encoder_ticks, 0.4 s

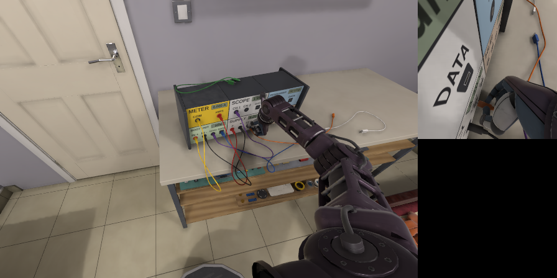R joints 44 55 -40 71 58 -72 122, 569 -407 841, 53 48 -70, -15 -75 -64, 0, tips 13 29 91, 15 47 93, 5 38 53, -9 36 47, -18 35 43. Torso joints 643. Base. Head -22 47. Camera 123 -32 1364, 64 -25 -73, -37 -93 0
2554,2674,1594,2851,2710,1225,3437,0,13,29,91,15,47,93,5,38,53,-9,36,47,-18,35,43,643,0,0,2048,1801,2581

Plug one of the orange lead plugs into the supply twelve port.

2565,2665,1588,2839,2702,1229,3447,1,17,49,78,20,27,78,5,38,53,-9,36,47,-18,35,43,643,0,0,2048,1800,2581
